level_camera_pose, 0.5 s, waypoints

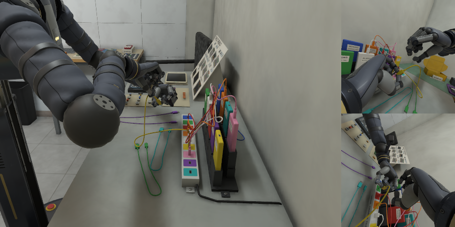R -43 322 850, 56 81 18, 20 -34 92, 13, tips 18 27 106, 18 66 108, 6 44 74, -10 41 66, -22 39 60. L -34 384 862, -19 34 -92, -81 48 34, 1, tips 18 -35 107, 18 -57 108, 7 -45 63, -10 -43 56, -22 -42 51. Base. Camera 1265, 0 44 90, 100 -1 0
R489580463556581518520466592013t500500500i500500500m500500500r500500500l500500500 L491596465481534408419548534001t500500500i500500500m500500500r500500500l500500500 B500500500

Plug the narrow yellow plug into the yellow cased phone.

R490590466554582516525466590006t500505500i501493499m499500500 L491596465481534408419548534000t502481488i504518488l501500500
